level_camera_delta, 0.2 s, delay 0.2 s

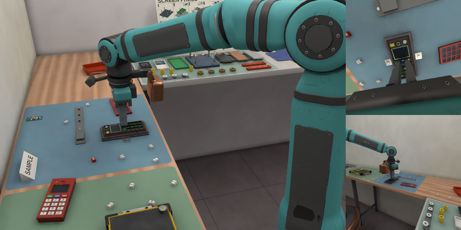R -154 508 864, 0 100 0, -27 0 96, 12. Camera 1372, 0 49 87, 100 0 0

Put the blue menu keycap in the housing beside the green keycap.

R500504499500500500497
